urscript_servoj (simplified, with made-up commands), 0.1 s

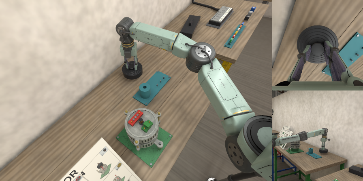R joints 28 105 -92 53 -77 97 71, 887 -7 83, 0 0 -100, -71 -70 0, 38. Torso joints 618. Base. Camera 311 326 700, 53 -31 -79, -61 -79 -10
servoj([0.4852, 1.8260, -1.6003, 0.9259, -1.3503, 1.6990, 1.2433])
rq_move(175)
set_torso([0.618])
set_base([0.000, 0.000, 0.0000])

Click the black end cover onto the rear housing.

servoj([0.5555, 1.8703, -1.5502, 1.0948, -1.3133, 1.7239, 1.1972])
rq_move(255)
set_base([0.000, 0.000, -0.0002])
